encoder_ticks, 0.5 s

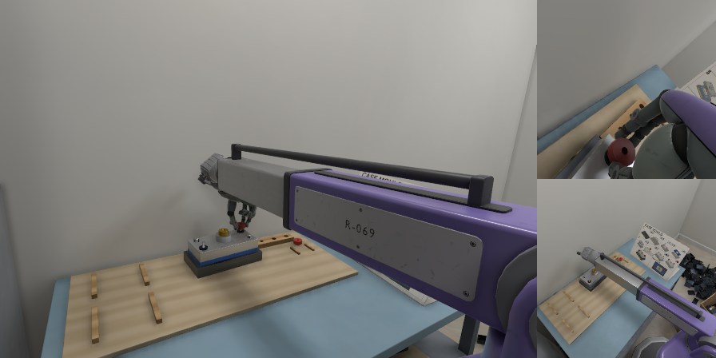R joints -17 87 269 -37 -80 82, 836 137 108, 1 0 -100, 50 -87 0, 23, tips 14 28 122, 24 66 123, 6 66 122, -8 28 65, -17 31 57. Torso joints 709. Base. Camera -63 308 473, 94 -27 -23, -27 -96 4
1850,3038,269,1633,1143,2981,23,14,28,122,24,66,123,6,66,122,-8,28,65,-17,31,57,709,0,0,2048

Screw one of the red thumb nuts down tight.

1850,3038,269,1633,1146,2970,10,14,28,122,24,65,123,6,66,122,-8,29,65,-16,31,58,709,0,0,2048
